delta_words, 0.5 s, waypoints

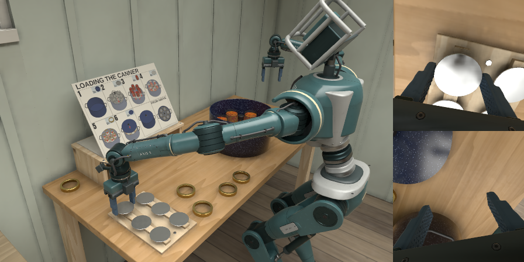R 419 515 1666, 1 100 0, 100 -1 3, 80. L -245 722 849, -1 100 1, 64 0 77, 65. Base. Camera 765, 0 45 89, 100 -1 0

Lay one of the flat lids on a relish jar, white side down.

R right 0 L right 69 up 65 away 101 tipnear 1 close 8 B500500500
